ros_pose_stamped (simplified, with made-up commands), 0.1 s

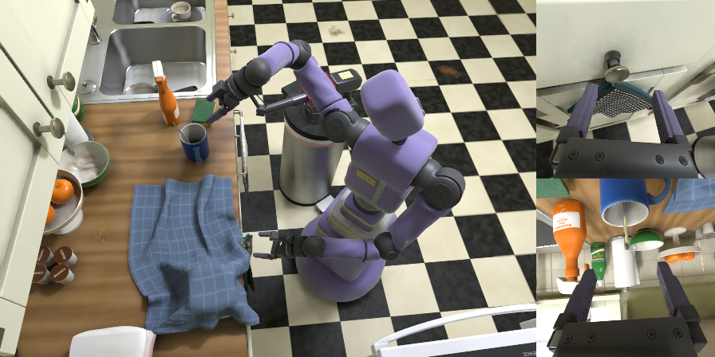R 305 -443 385, 50 -52 -70, 72 69 0, 68. L 415 -174 39, 41 -80 -44, -89 -45 0, 60. Camera 740 97 1155, -41 -31 -86, -64 77 2
right_pose: {position: {x: 0.3050, y: -0.4432, z: 0.3852}, orientation: {x: 0.361, y: 0.847, z: -0.154, w: 0.358}}
right_gripper: {position: 0.0676}
left_pose: {position: {x: 0.4148, y: -0.1744, z: 0.0393}, orientation: {x: 0.724, y: -0.443, z: 0.451, w: 0.277}}
left_gripper: {position: 0.0602}

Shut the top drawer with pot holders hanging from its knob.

right_pose: {position: {x: 0.3048, y: -0.4431, z: 0.3852}, orientation: {x: 0.360, y: 0.847, z: -0.154, w: 0.358}}
right_gripper: {position: 0.0680}
left_pose: {position: {x: 0.3899, y: -0.1507, z: 0.0463}, orientation: {x: 0.724, y: -0.444, z: 0.450, w: 0.277}}
left_gripper: {position: 0.0653}
